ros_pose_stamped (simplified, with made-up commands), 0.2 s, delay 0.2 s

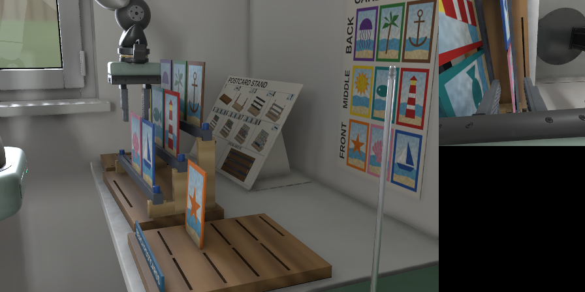R 390 1 202, -2 0 -100, -100 -5 2, 35. Base. Camera 226 -974 348, 35 91 -22, 93 -35 0
pose: {position: {x: 0.3897, y: 0.0005, z: 0.2021}, orientation: {x: 0.725, y: -0.689, z: -0.006, w: 0.008}}
gripper: {position: 0.0347}
base: {forward: 0.0000, left: 0.0000, turn_left: 0.000}

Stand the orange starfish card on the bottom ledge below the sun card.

pose: {position: {x: 0.3898, y: -0.0292, z: 0.2312}, orientation: {x: 0.724, y: -0.689, z: -0.006, w: 0.008}}
base: {forward: 0.0001, left: 0.0000, turn_left: 0.000}
